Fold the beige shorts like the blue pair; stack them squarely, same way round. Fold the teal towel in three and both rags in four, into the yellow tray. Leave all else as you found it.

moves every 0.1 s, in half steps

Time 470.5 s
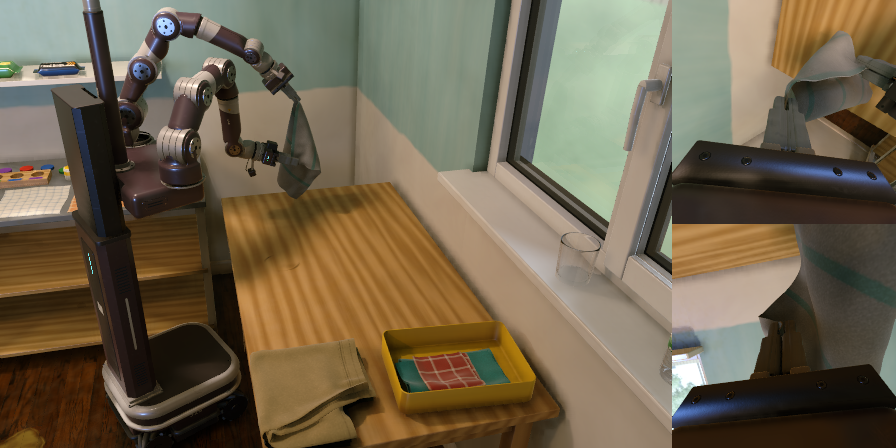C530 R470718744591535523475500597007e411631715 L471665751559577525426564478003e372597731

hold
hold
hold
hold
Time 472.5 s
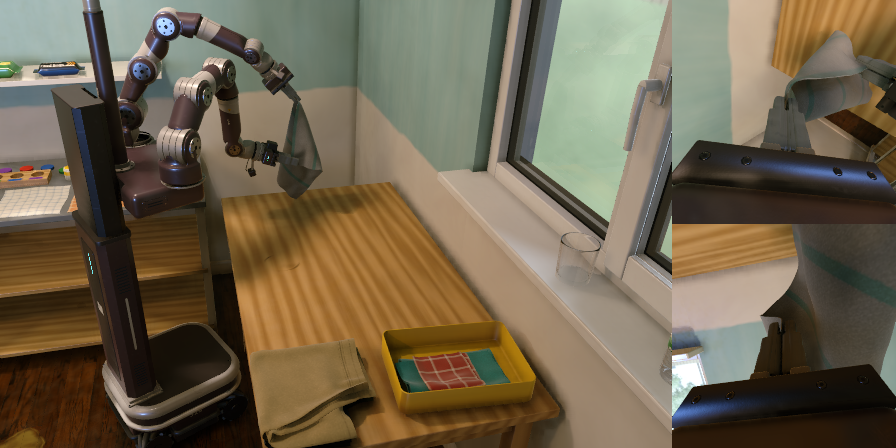C530 R470718744591534523475500597007e411631715 L471665751559577525426564478003e372597731

hold
hold
hold
hold
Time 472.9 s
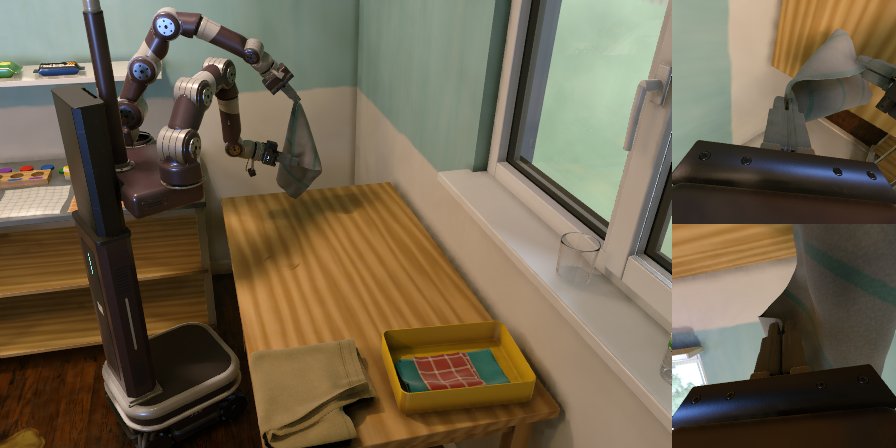C530 R470718744591534523475500597007e411631715 L471665751559577525426564478003e372597731

hold
hold
hold
hold
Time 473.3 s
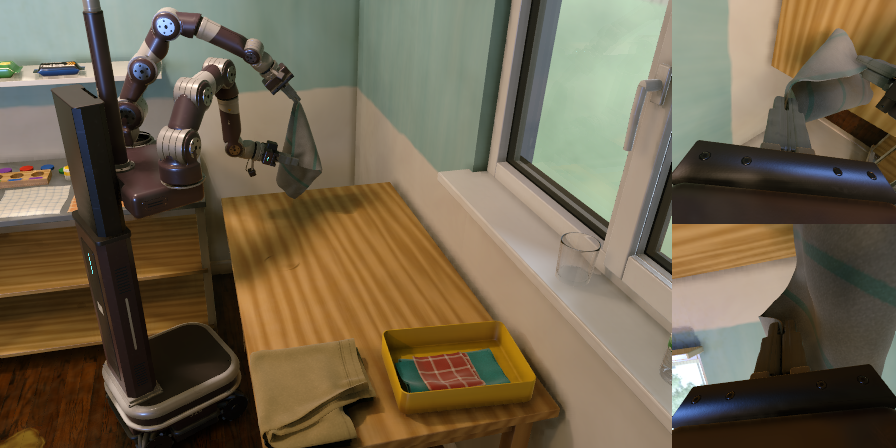C530 R470718744591535523475500597007e411631715 L471665751559577525426564478003e372597731

hold
hold
hold
hold
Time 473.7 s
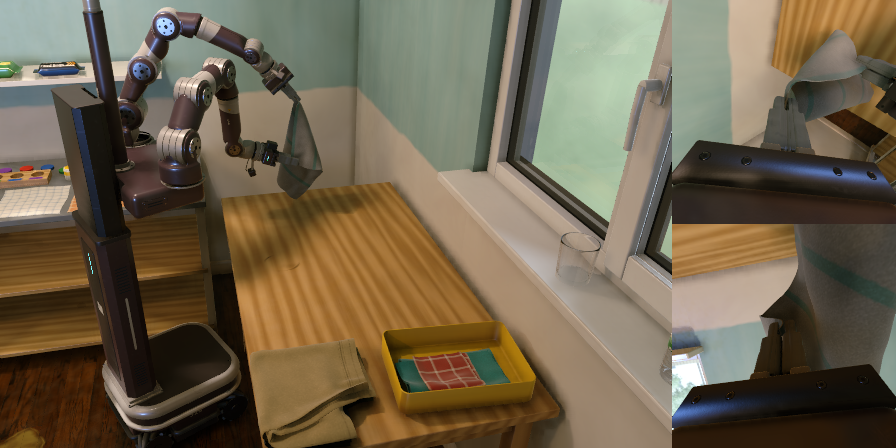C530 R470718744591534523475500597007e411631715 L471665751559577525426564478003e372597731

hold
hold
hold
hold
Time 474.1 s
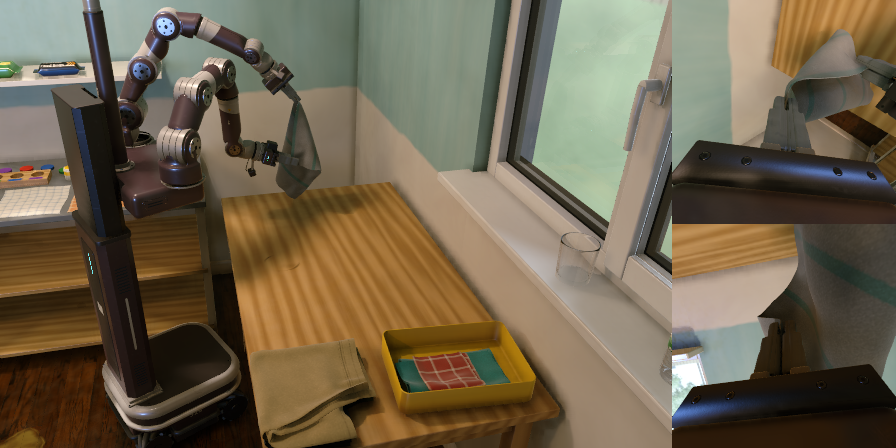C530 R470718744591534523475500597007e411631715 L471665751559577525426564478003e372597731

hold
hold
hold
hold
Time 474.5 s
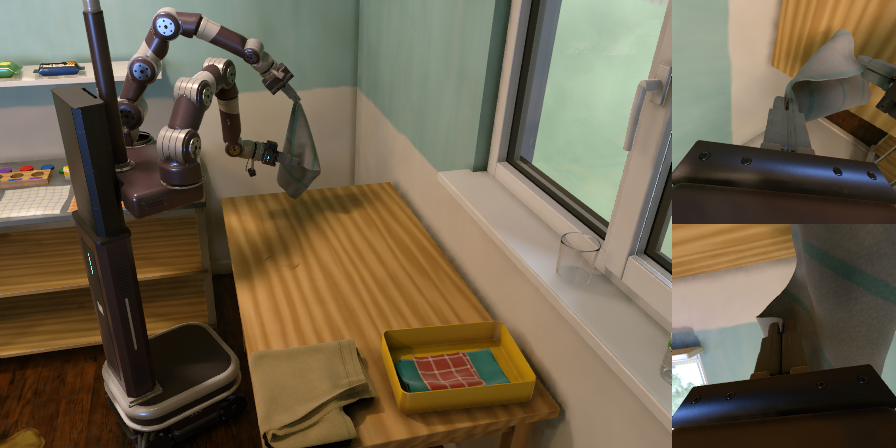C530 R470718744591534523475500597007e411631715 L471665751559577525426564478003e372597731

hold
hold
hold
hold
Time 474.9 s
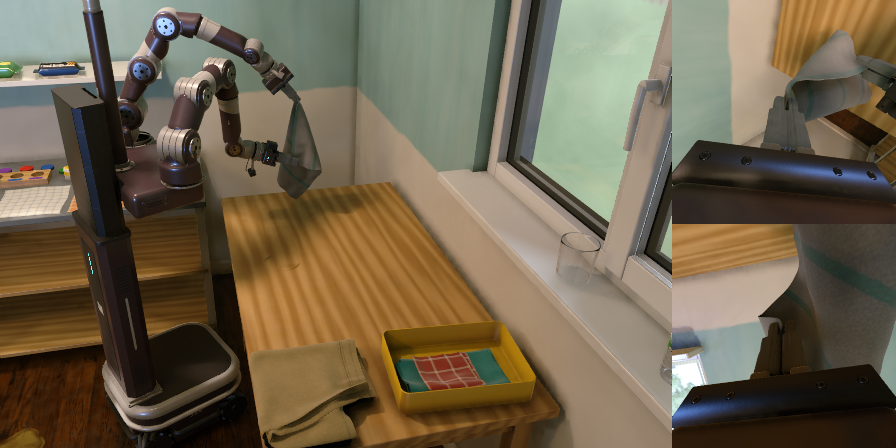C530 R470718744591534523475500597006e411631715 L471665751559577525426564478003e372597731

hold
hold
hold
hold
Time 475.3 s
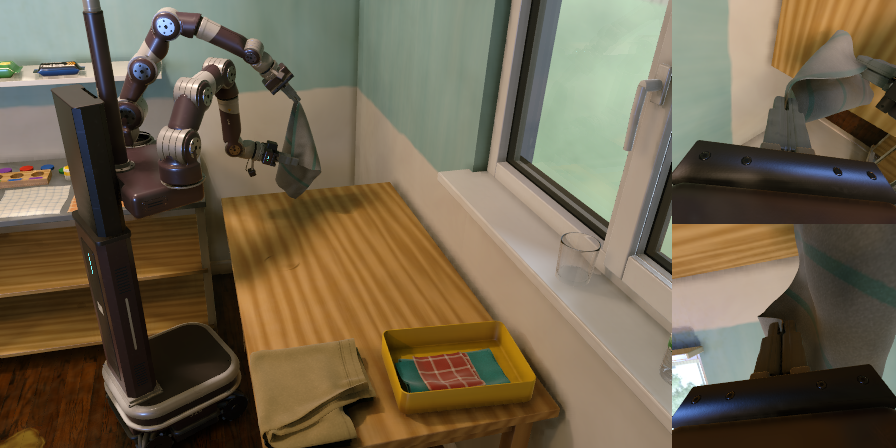C530 R470718744591535523475500597007e411631715 L471665751559577525426564478003e372597731

hold
hold
hold
hold
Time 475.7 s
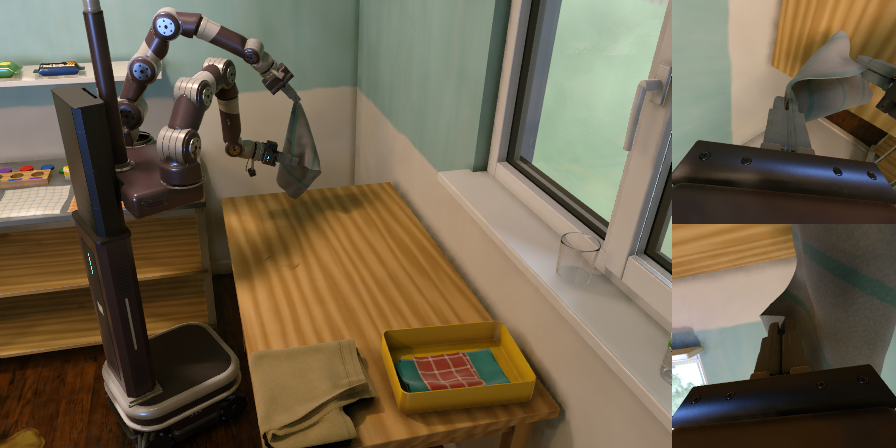C530 R470718744591534523475500597007e411631715 L471665751559577525426564478003e372597731

hold
R500496492496498499500
R502494485491496498500 L498498499500502500500
R504492476487494498500 L498498501498504501500
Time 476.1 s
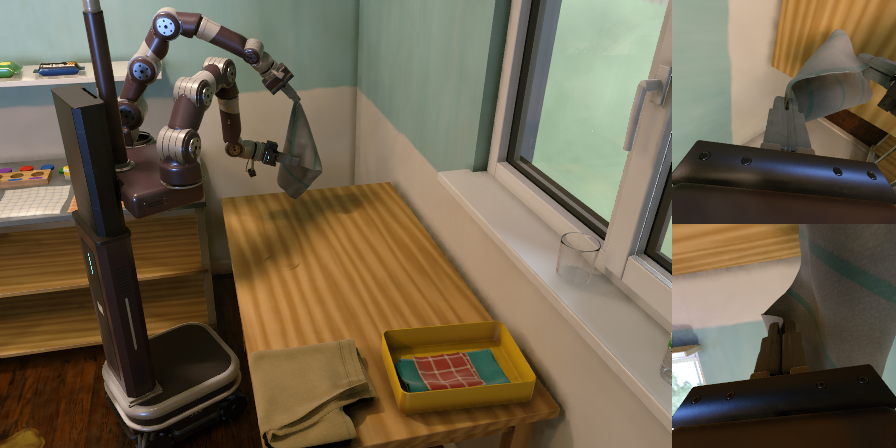C530 R471718743591535523474503597007e412630714 L471665751559577524426564479003e371597731

R505490467482492495500 L498498501498504501500
R506486463477492494500 L498498501500506500500
R507482459474492495500 L499498502500506500500
R506482457474490495500 L497498503498506501500
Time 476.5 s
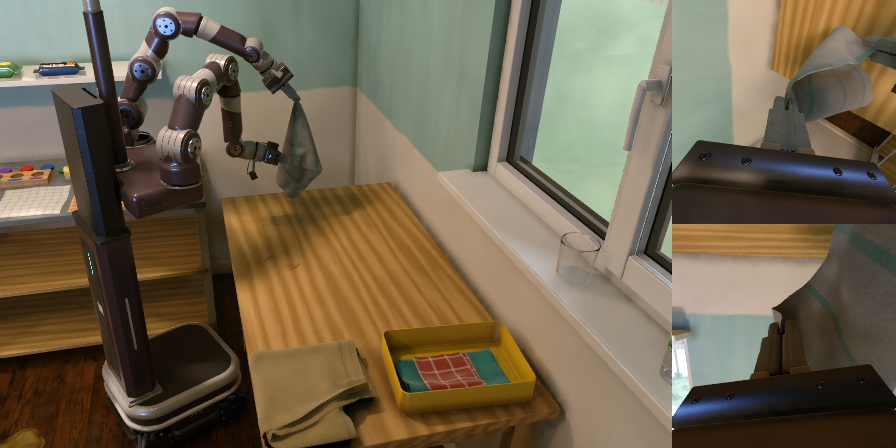C530 R472715734590536524468520592007e414626710 L471664752560577521425563481003e371597732

R509482458474490495500 L497498503498506501500
R507478459472490496500 L497500503498506501500
R506476457469490494500 L497500503498508499500
R505474459471492494500 L494502502498508499500
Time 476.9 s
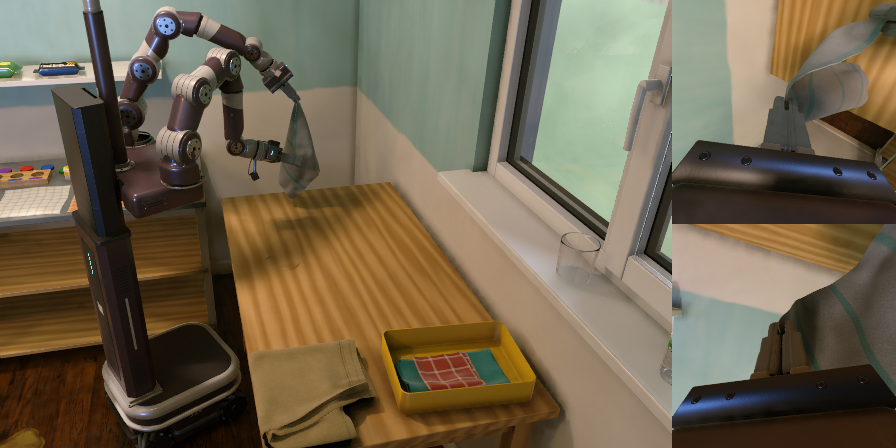C530 R474711725590537523461541583006e417621704 L471665752561578517424563484003e371597734

R506472461472490496500 L494502502498506501500
R506472461472490496500 L495502504498506501500
R504472463471490494500 L495504504496508501500
R503470466470492496500 L492506502496508501500
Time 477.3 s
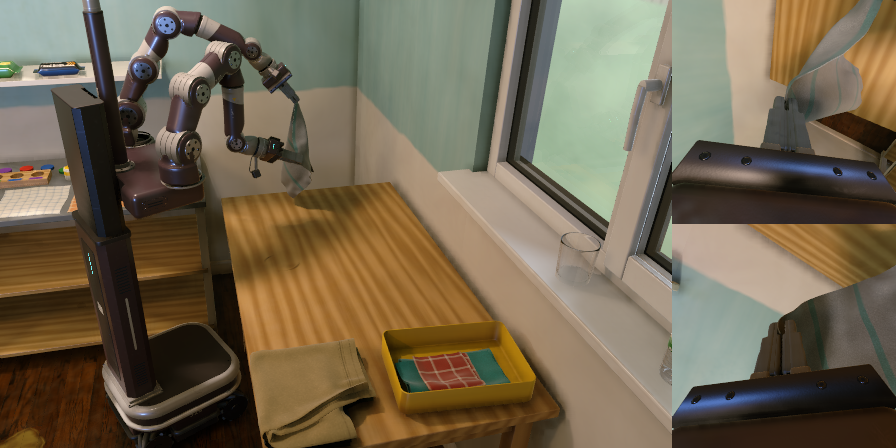C530 R476705717589539523457559568007e418614697 L470666753561578512423562487003e370597735

R503468466470492496500 L492506502498508501500
R501466468470492496500 L493508504498510501500
R501464468470492496500 L493510504498510501500
R502464470470492496500 L493512504498510501500
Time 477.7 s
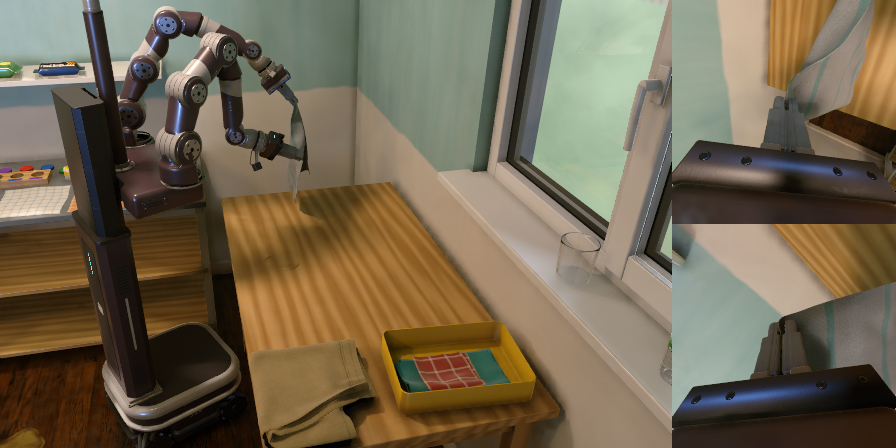C530 R476698710589541520455574550007e416606689 L469668754561579506422562491003e371597737

R499466473470492496500 L493514504498510501500
R497470476470492496500e475476461 L491520505498510501500e502502506
R498474480470492498500e473478462 L490526503500512500500
R496478480469494500500e474480468 L490532503500512500500
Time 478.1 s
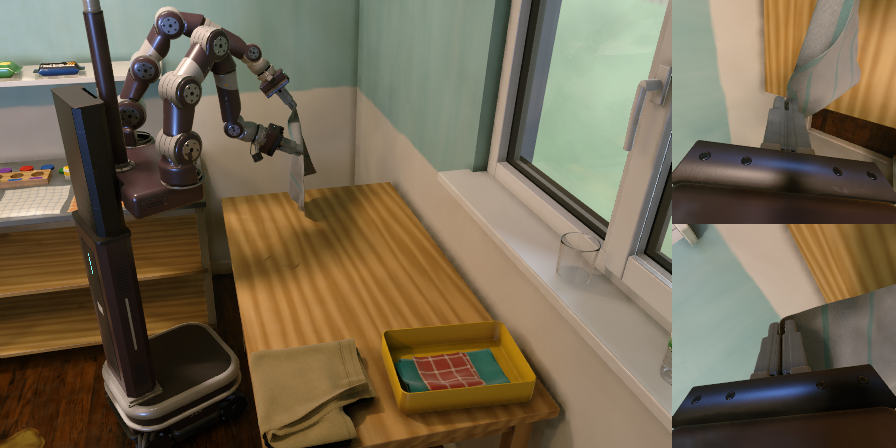C530 R477692705589543516454584528007e412600680 L468673755561579500421561497003e371598739

R495480483469494500500e478486473 L491538505501512502500e504508507
R494486487471494500500e482490482 L490544503501514502500e516508514
R493492490475494499500 L490542501500514500500e518508512
R493496491479496500500 L490538501502510499500e513510511
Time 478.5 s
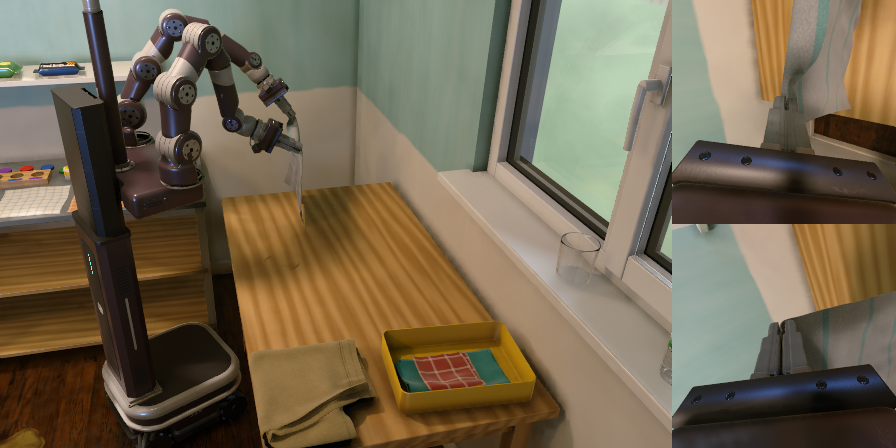C530 R476689702588546511453588507007e408598676 L466682756560579495421561505003e374600741

R493498491482498501500 L491534498502508501500e512512507
R494498493485498500500 L493526498502508501500e512510505
R495498495492498500500e495504495 L494518500500506500500e507508504
R498498499496500499500 L496508499e505504503
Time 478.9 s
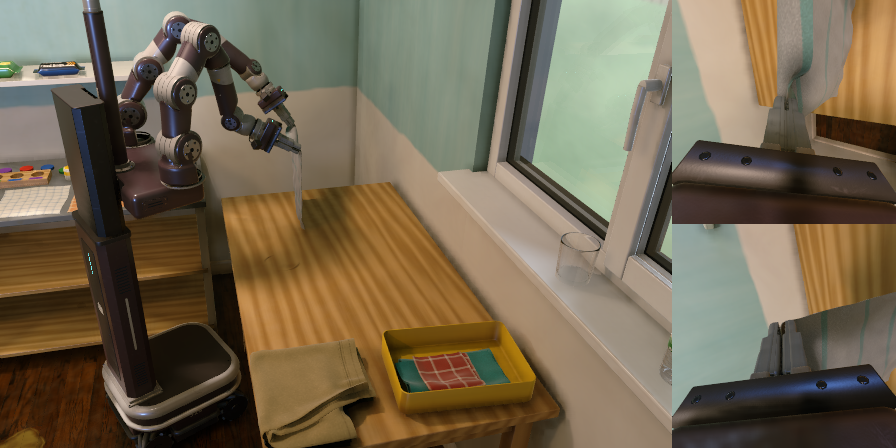C530 R475689701588547508453588497007e407597676 L465688756560580492421560510003e376602743

R498498499 Le502502499
hold
hold
hold
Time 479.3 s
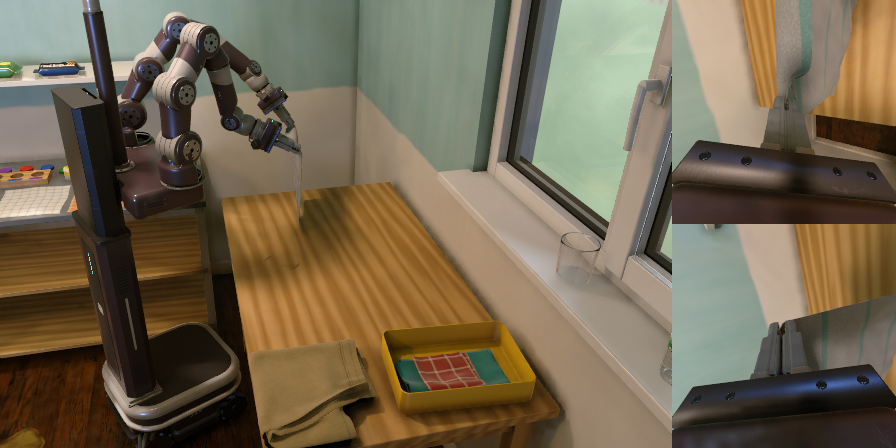C530 R475689701588547507453588496007e407598676 L465689756560580492421560510003e377603743

hold
hold
hold
hold
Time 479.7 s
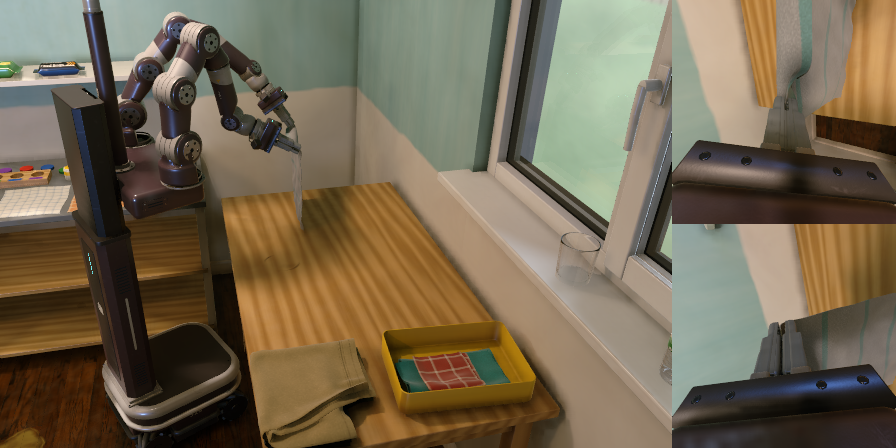C530 R475689701588547507454588496007e407598676 L465689756560580492421560510003e377603743

hold
hold
hold
hold
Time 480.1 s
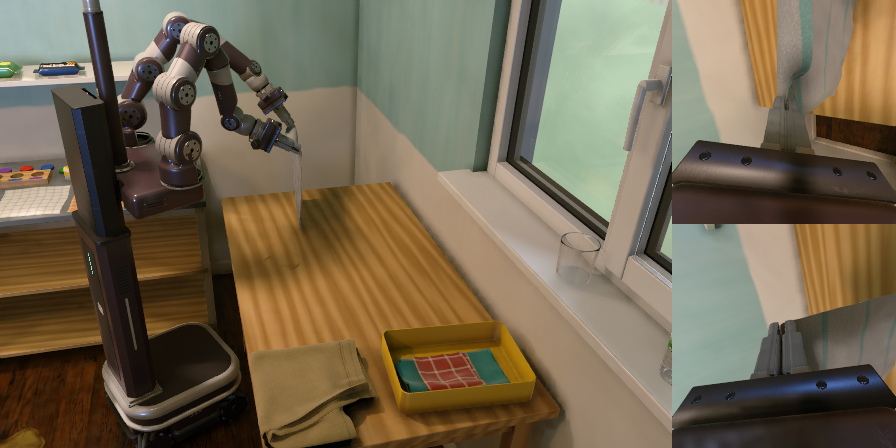C530 R475689701588547507453588496007e407598676 L465689756560580492421560510003e377603743

hold
hold
hold
hold
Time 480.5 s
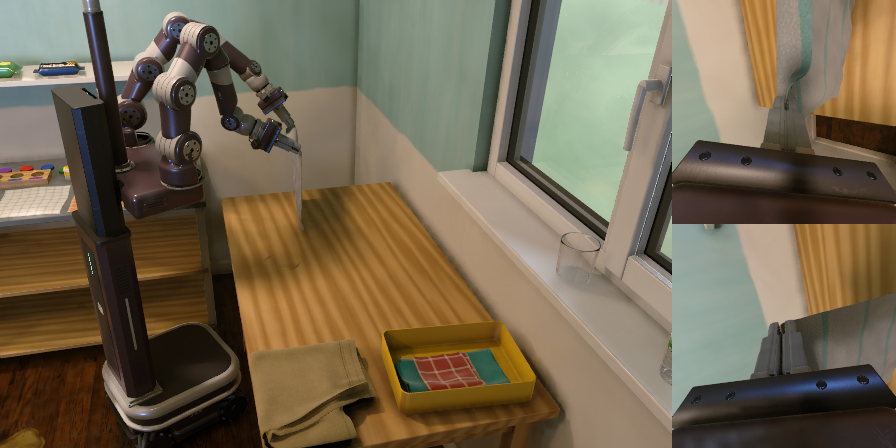C530 R475689701588547507453588496007e407598676 L465689756560580492421560510003e377603743

hold
hold
hold
hold
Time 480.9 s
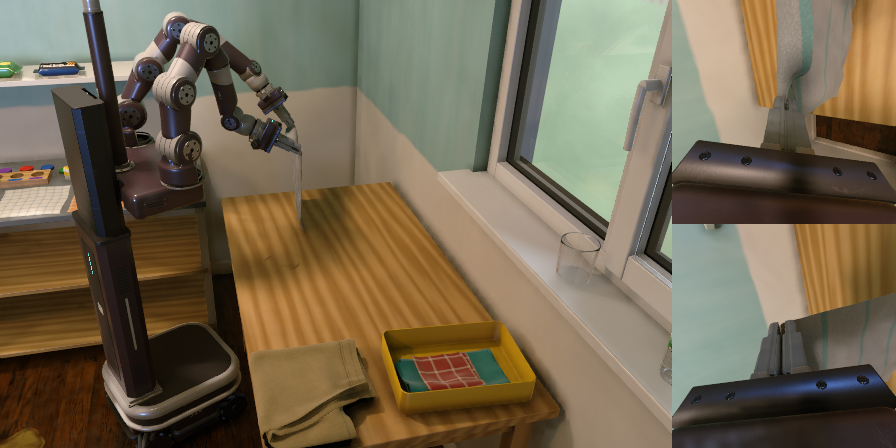C530 R475689701588547507453588496007e407598676 L465689756560580492421560510003e377603743

hold
hold
hold
hold
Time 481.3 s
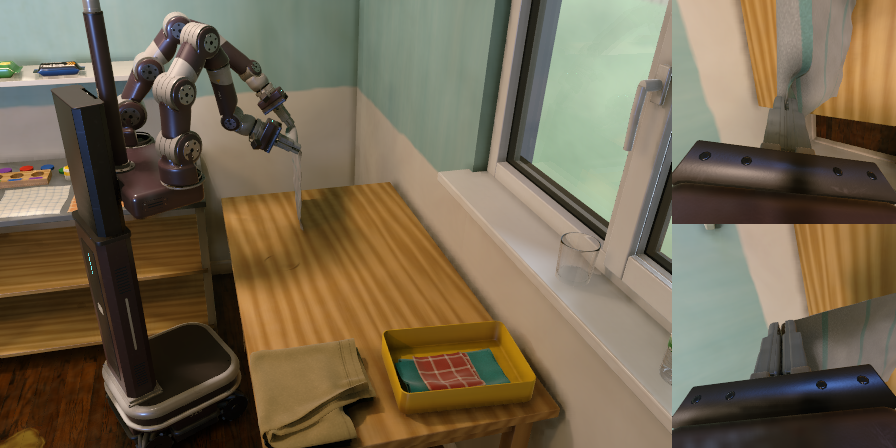C530 R475689701588547507453588496007e407598676 L465689756560580492421560510003e377603743

hold
hold
hold
hold
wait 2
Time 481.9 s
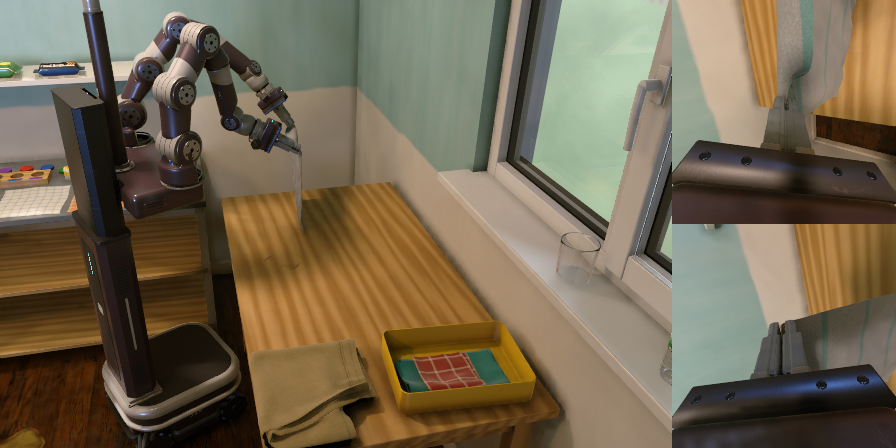C530 R475689701588547507454588496006e407598676 L465689756560580492421560510003e377603743

hold
hold
hold
hold
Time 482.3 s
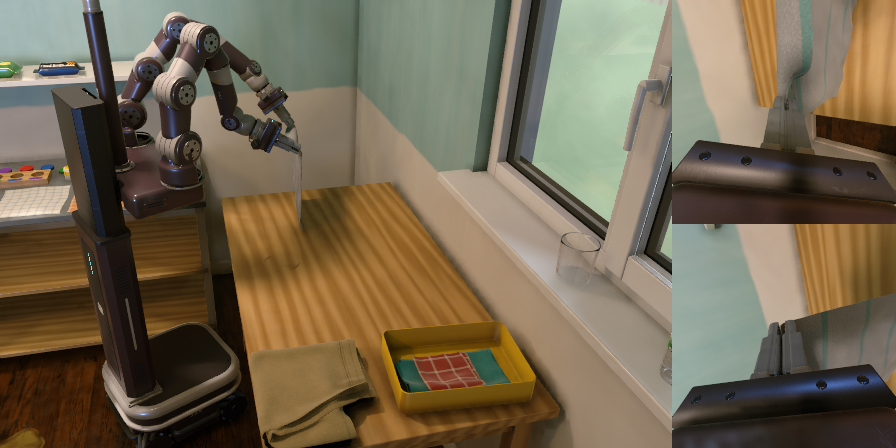C530 R475689701588547507453588496007e407598676 L465689756560580492421560510003e377603743

hold
hold
hold
hold
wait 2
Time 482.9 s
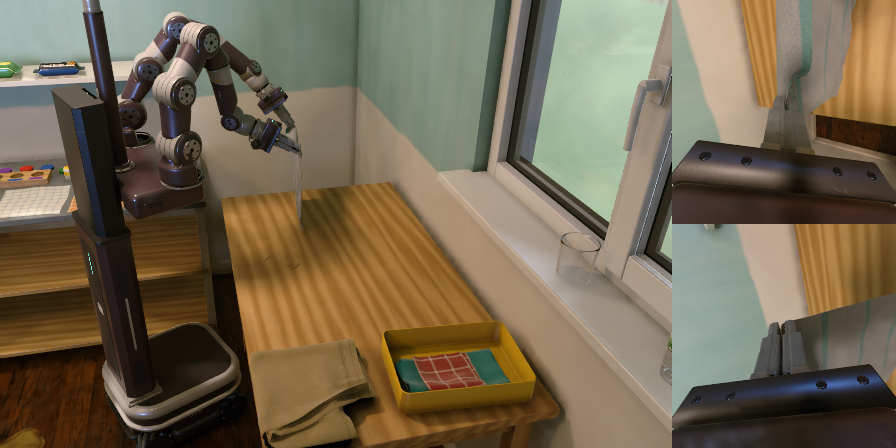C530 R475689701588547507453588496007e407598676 L465689756560580492421560510003e377603743

hold
hold
hold
hold
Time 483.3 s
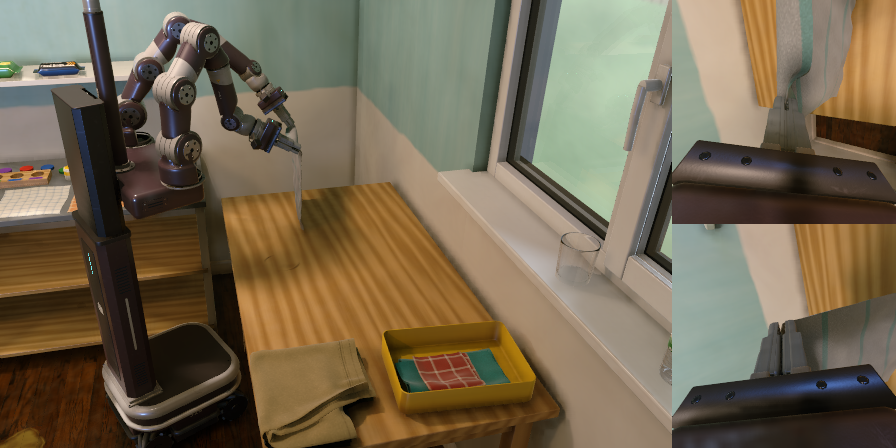C530 R475689701588547507453588496007e407598676 L465689756560580492421560510003e377603743

hold
hold
hold
hold
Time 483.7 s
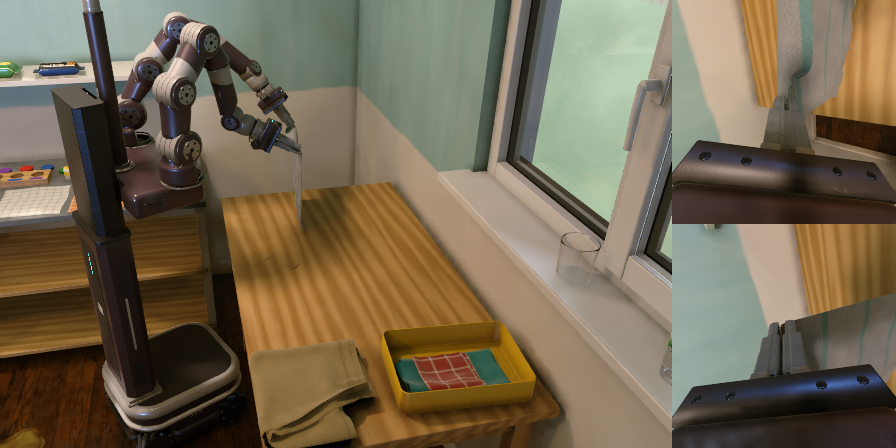C530 R475689701588547507453588496007e407598676 L465689756560580492421560510003e377603743

hold
hold
hold
hold
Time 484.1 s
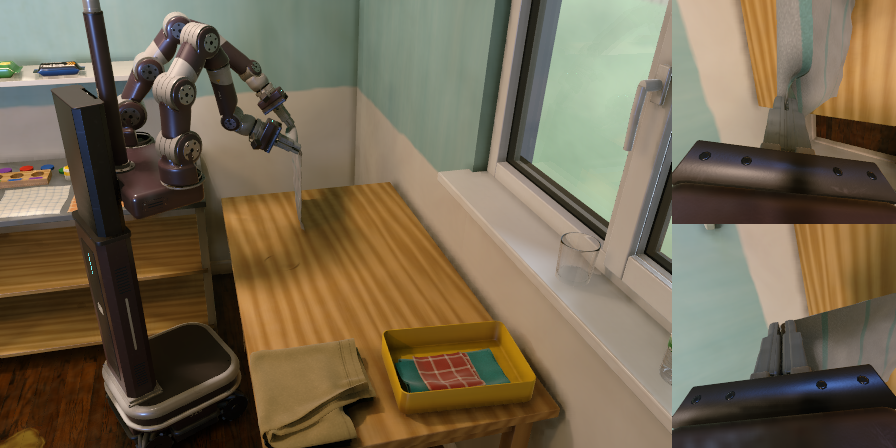C530 R475689701588547507454588496007e407598676 L465689756560580492421560510003e377603743

hold
hold
hold
hold
hold
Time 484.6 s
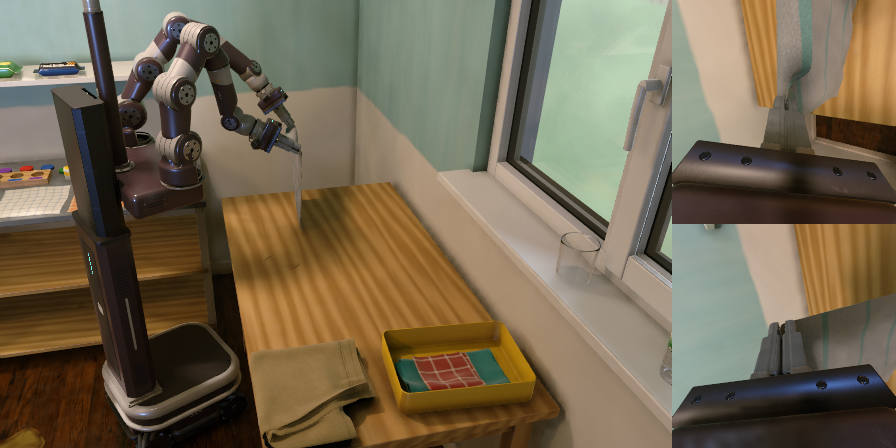C530 R475689701588547507453588496007e407598676 L465689756560580492421560510003e377603743

hold
hold
hold
hold
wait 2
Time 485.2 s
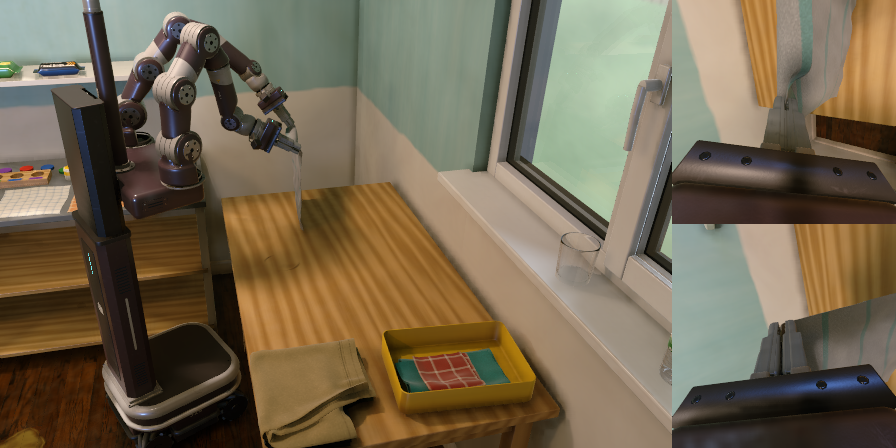C530 R475689701588547507453588496007e407598676 L465689756560580492421560510003e377603743

hold
hold
hold
hold
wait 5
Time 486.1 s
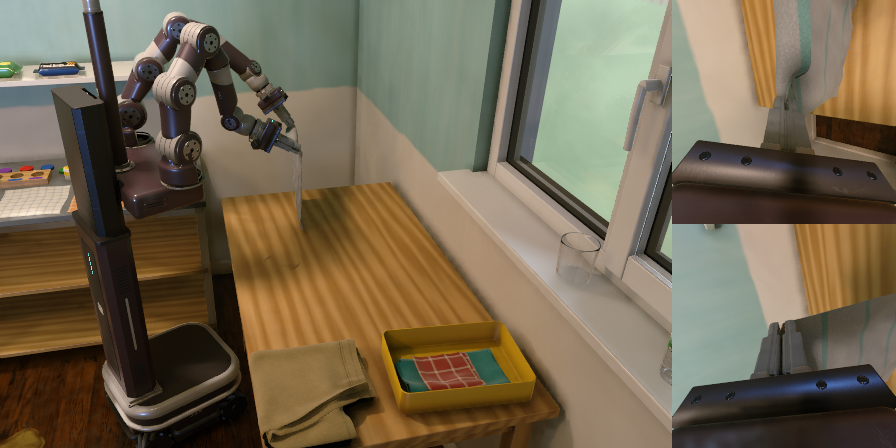C530 R475689701588547507453588496006e407598676 L465689756560580492421560510003e377603743

hold
hold
hold
hold
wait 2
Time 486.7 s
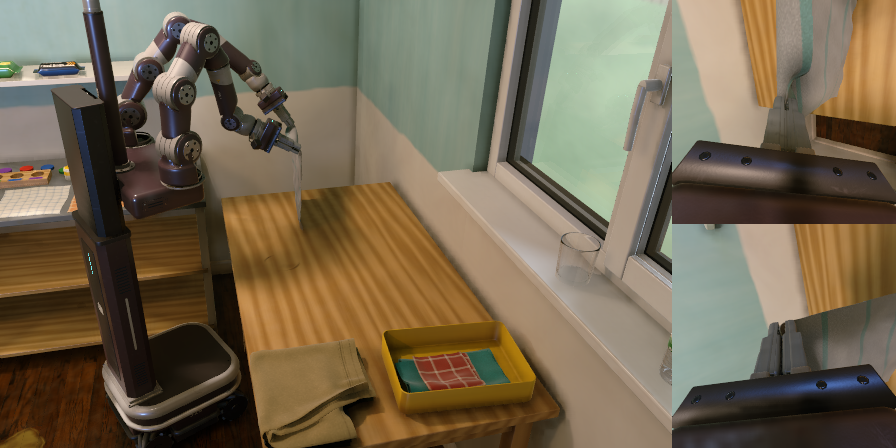C530 R475689701588547507453588496007e407598676 L465689756560580492421560510003e377603743

hold
hold
hold
hold
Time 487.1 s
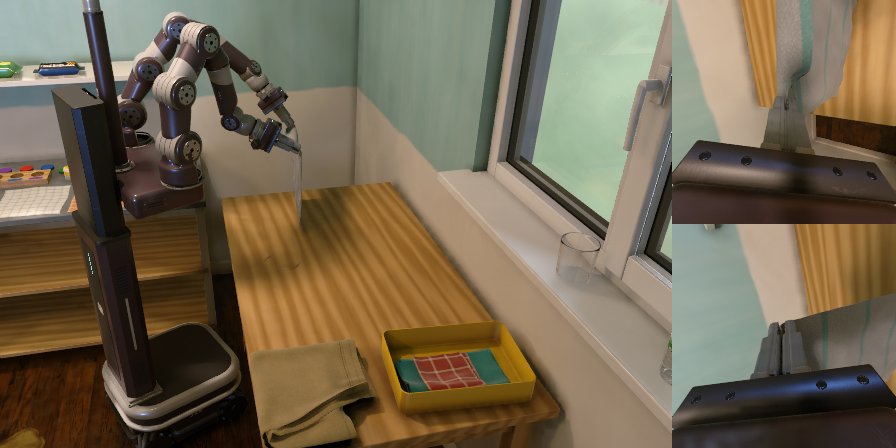C530 R475689701588547507453588496007e407598676 L465689756560580492421560510003e377603743

hold
hold
hold
hold
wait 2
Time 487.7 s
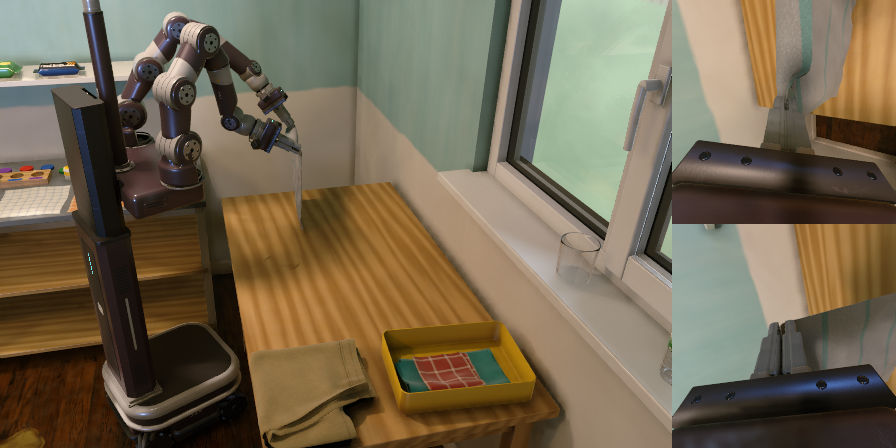C530 R475689701588547507453588496007e407598676 L465689756560580492421560510003e377603743

hold
hold
hold
hold
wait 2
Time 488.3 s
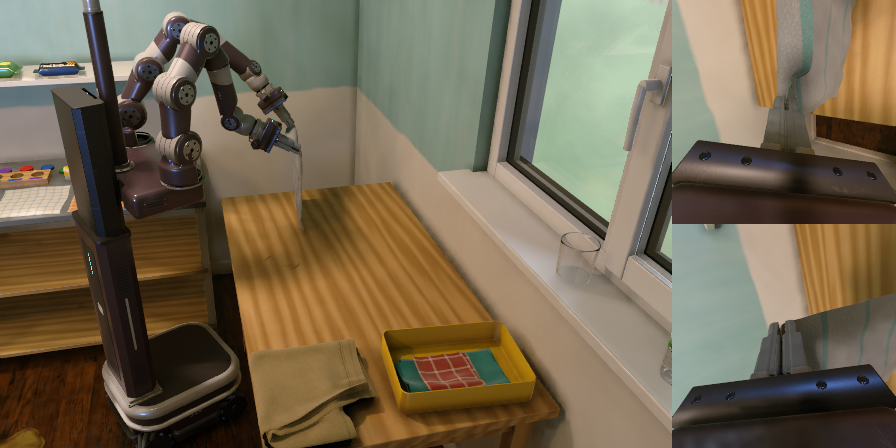C530 R475689701588547507453588496007e407598676 L465689756560580492421560510003e377603743

hold
hold
hold
hold
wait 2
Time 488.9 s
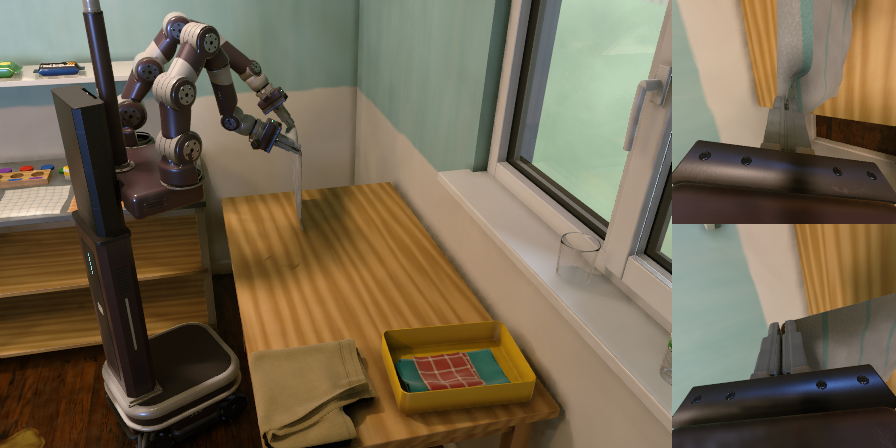C530 R475689701588547507453588496006e407598676 L465689756560580492421560510003e377603743

hold
hold
hold
hold
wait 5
